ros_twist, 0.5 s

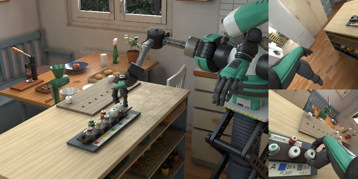R 476 -412 84, 0 0 -100, 3 -100 0, 43, tips 15 18 124, 24 75 125, 6 76 126, -10 40 66, -22 39 60. L 443 171 298, 0 0 -100, -100 0 0, 96, tips 15 12 123, 21 -106 124, 4 -106 125, -13 -107 122, -28 -104 102. Base. Camera 1334 762 747, -58 -72 -38, -77 63 -2

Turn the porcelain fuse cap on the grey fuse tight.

right_twist: {linear: {x: -0.001, y: 0.002, z: -0.009}, angular: {x: 0.02, y: 0.01, z: 1.95}}
right_gripper: {position: 0.043}
right_thumb: {thumb_x: 0.000, thumb_y: 0.000, thumb_z: 0.000}
right_index: {index_x: 0.000, index_y: 0.000, index_z: 0.000}
right_middle: {middle_x: 0.000, middle_y: 0.000, middle_z: 0.000}
right_ring: {ring_x: 0.000, ring_y: 0.000, ring_z: 0.000}
right_little: {little_x: 0.000, little_y: 0.000, little_z: 0.000}
left_twist: {linear: {x: 0.000, y: 0.000, z: 0.000}, angular: {x: 0.00, y: 0.00, z: 0.00}}
left_gripper: {position: 0.096}
left_thumb: {thumb_x: 0.000, thumb_y: 0.000, thumb_z: 0.000}
left_index: {index_x: 0.000, index_y: 0.000, index_z: 0.000}
left_middle: {middle_x: 0.000, middle_y: 0.000, middle_z: 0.000}
left_ring: {ring_x: 0.000, ring_y: 0.000, ring_z: 0.000}
left_little: {little_x: 0.000, little_y: 0.000, little_z: 0.000}
cmd_vel: {linear: {x: 0.000, y: 0.000}, angular: {z: 0.000}}
